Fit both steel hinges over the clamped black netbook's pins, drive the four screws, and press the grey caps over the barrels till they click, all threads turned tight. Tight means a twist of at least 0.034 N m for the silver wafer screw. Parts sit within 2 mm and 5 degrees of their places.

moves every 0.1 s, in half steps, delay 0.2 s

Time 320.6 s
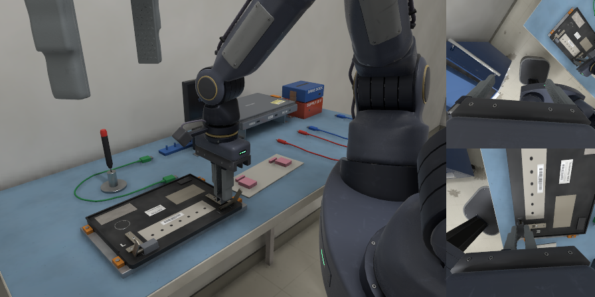C524 R498595403500600501433499574014e539477373 L480513316500600500521500598110e551461285

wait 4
R501504502
R501508502
R501510502
R503510501
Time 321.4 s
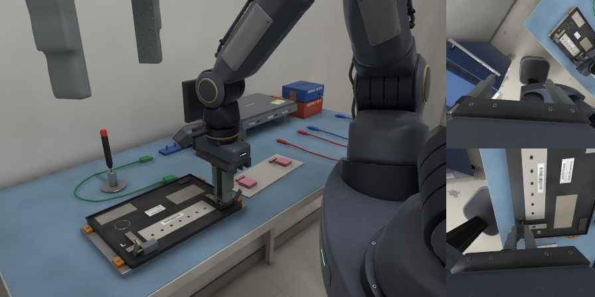C524 R498596403500600501433499574014e539477373 L480513316500600500521500598110e551461285

R503514501
R504514502
R501510502
R501506502
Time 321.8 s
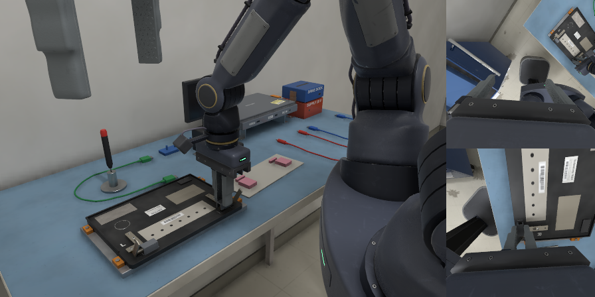C524 R498598403500600501433499574014e536478373 L480513316500600500521500598110e551461285

hold
hold
R503502501500500500510
hold
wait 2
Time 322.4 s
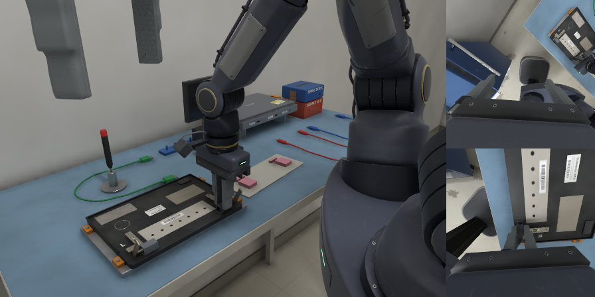C524 R498600403500600500433500574014e535479374 L480513316500600500521500598110e551461285

hold
hold
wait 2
R502492503
R504488502
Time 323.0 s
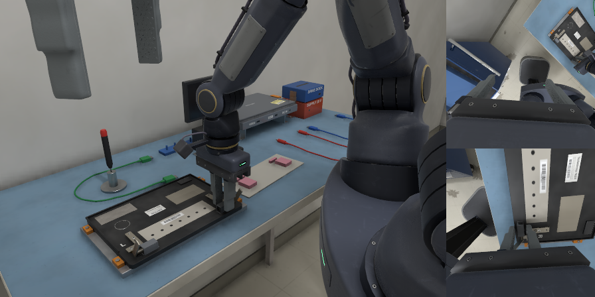C524 R498600403500600501433500574024e535479374 L480513316500600500521500598110e551461285

R504486502
R503486501
hold
hold
